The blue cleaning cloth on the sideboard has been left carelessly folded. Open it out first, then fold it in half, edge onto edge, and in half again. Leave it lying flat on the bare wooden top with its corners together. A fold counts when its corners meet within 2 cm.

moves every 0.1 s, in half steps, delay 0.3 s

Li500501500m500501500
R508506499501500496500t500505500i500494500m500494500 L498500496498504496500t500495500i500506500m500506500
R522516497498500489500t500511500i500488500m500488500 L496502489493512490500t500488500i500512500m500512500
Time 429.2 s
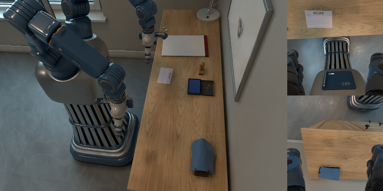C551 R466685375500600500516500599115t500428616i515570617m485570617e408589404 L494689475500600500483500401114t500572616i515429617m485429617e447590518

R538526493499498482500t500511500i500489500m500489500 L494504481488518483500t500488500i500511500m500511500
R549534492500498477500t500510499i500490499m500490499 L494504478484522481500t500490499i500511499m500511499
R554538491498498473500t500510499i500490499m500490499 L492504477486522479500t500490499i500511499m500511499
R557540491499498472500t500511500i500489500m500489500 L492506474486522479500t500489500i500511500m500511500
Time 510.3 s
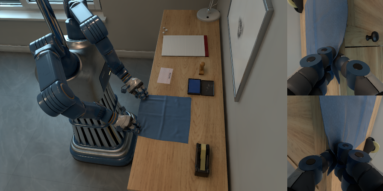C551 R470749399578562488561421490000t500491617i516507619m484506619e415647371 L479748450563555445439579510000t500508617i516492620m484491620e436644461

R503460500503502510500t500514491 L504464498501502508500t500493496i499505498m501504498
R503448500502504514500 L505454496502502514500t500495497i499503498m502503499e504434521
R500434497504504521500 L506436495504504521500e508406536
R497424498507504528500 L506424495508506526500i498504498e512386557
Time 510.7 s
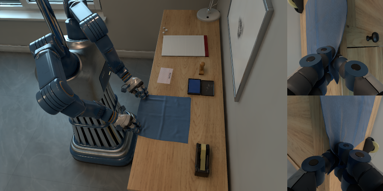C551 R470747399577563488562422489000t500493617i516508619m484506619e416644372 L480746450561557445438577511000t500505616i517491620m483492619e437641462

R497416498508506529500 L509416494510506530500i498504498e514376578
R496414499509506532500 L509416494510504533500t500493496i498505498m502505498
R494414498509506532500 L506414495512504531500t500492495i498506497m502506497
R491418498510508530500 L505418494510506530500t500491494i498507497
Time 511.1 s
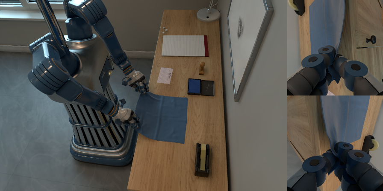C551 R470731398564576489575436484000t500494617i516508619m483506619e416614383 L481731448548569446426565516000t500505616i517492620m483492619e439615474

R491434498509506524500 L504436495509506524500t500490493i498509495m502508496
R493454500507504518500 L501454498507504518500t500489493i498510495
R494464498506504515500 L498462496506504515500t500491494i498508496m502507497
R494464498505504514500 L499462494505504514500t500494496i498505498m503504498
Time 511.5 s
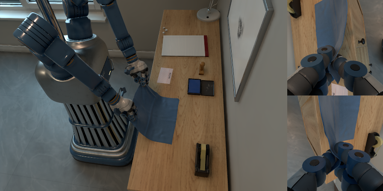C551 R469715398546588492585453477000t500494617i516508619m483506619e413596397 L482715447531581450415547522000t500504616i517491620m482493619e443599493

R494458501506502515500 L500460497506504515500t500495497i498504498m503503499
R493452502508504516500 L500454497508504516500
R491450498507504518500 L500450497507504518500
R490452497505504516500 L497450498505504516500
